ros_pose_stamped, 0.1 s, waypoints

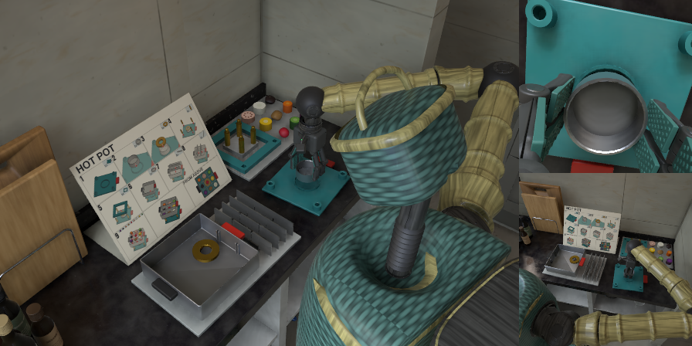R 599 -340 76, 0 0 -100, 99 17 0, 67. Base. Camera -230 523 1121, 58 -47 -67, -64 -77 -1
pose: {position: {x: 0.5986, y: -0.3404, z: 0.0764}, orientation: {x: -0.645, y: -0.764, z: 0.003, w: 0.001}}
gripper: {position: 0.0675}
base: {forward: 0.0000, left: 0.0000, turn_left: 0.000}

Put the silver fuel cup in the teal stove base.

pose: {position: {x: 0.6016, y: -0.3439, z: 0.0504}, orientation: {x: -0.645, y: -0.764, z: 0.002, w: 0.001}}
gripper: {position: 0.0577}
base: {forward: 0.0000, left: 0.0000, turn_left: 0.001}
